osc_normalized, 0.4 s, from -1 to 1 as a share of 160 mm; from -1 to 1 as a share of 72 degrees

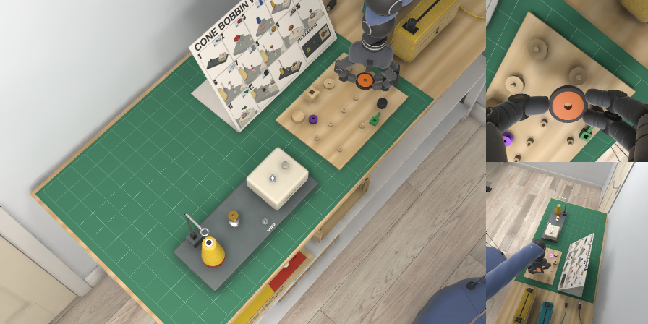R 641 -453 901, 1 0 -100, -100 -10 -1, 44, tips 0 -34 159, 15 32 160, -15 32 160. Base. Camera 603 506 2366, 18 -39 -90, -95 -30 -6

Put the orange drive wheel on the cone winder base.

[0.252, 0.559, 0.248, 0.006, 0.000, 0.000, 0.62, 0.000, 0.000, 0.000, 0.000, 0.000, 0.000, 0.000, 0.000, 0.000, 0.000, 0.000, -0.001]
